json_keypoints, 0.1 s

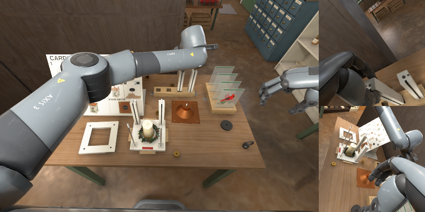R 385 -331 1167, 0 1 -100, 50 86 1, 56, tips 17 10 123, 27 83 125, 6 83 125, -13 40 67. L 706 -99 1047, 0 0 -100, -98 -20 0, 9, tips 16 -28 123, 25 -61 124, 6 -45 64, -14 -42 57. Base. Head 1 53. Camera 125 0 1497, 60 1 -80, 2 -100 0
{"right": {"points": [385.1, -331.9, 1287.4, 365.7, -364.0, 1167.2, 404.1, -298.1, 1167.6], "thumb": [16.6, 10.3, 123.5], "index": [26.9, 83.0, 124.6], "middle": [5.6, 83.2, 124.6], "ring": [-13.1, 40.3, 66.6]}, "left": {"points": [705.6, -99.4, 1166.5, 691.5, -102.1, 1046.5, 719.5, -96.3, 1046.5], "thumb": [15.5, -27.8, 123.1], "index": [24.8, -60.9, 124.4], "middle": [5.6, -44.9, 63.9], "ring": [-13.5, -42.4, 56.8]}, "base": [0.0, 0.0, 0.000], "head": [0.017, 0.921]}

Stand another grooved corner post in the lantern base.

{"right": {"points": [384.8, -331.3, 1287.6, 365.4, -363.7, 1167.5, 404.0, -297.4, 1167.8], "thumb": [16.7, 10.4, 123.5], "index": [26.9, 83.2, 124.6], "ring": [-13.3, 40.3, 66.4]}, "left": {"points": [680.2, -91.5, 1200.0, 670.1, -92.0, 1080.0, 690.1, -90.3, 1080.0], "thumb": [19.9, -47.6, 117.3], "index": [23.8, -42.2, 116.7], "middle": [5.6, -45.0, 63.9], "ring": [-13.3, -42.1, 56.9]}}
